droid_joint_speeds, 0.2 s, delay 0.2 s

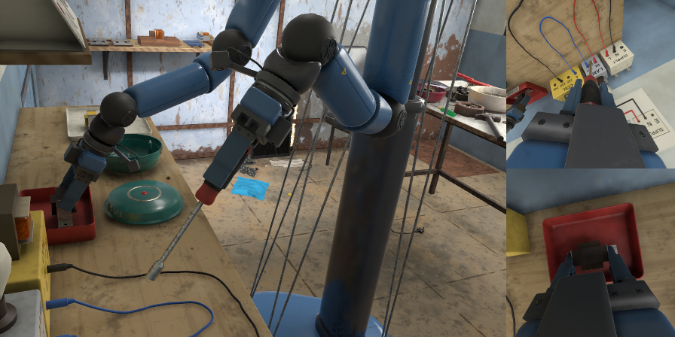R joints -22 26 51 -14 -48 27, 657 -30 861, 53 1 -85, 2 -100 0, 60. L joints 28 -8 134 8 -89 120, 450 375 1082, 59 16 -79, 42 78 47, 33. Torso joints 803. Base. Camera 628 903 1350, -36 -84 -41, -93 36 8

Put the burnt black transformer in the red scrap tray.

[0.00, 0.00, 0.00, 0.00, 0.01, 0.00, 0.47, -0.01, 0.00, 0.00, -0.01, 0.00, 0.01, 1.00, 0.000, 0.000, 0.000, 0.00]
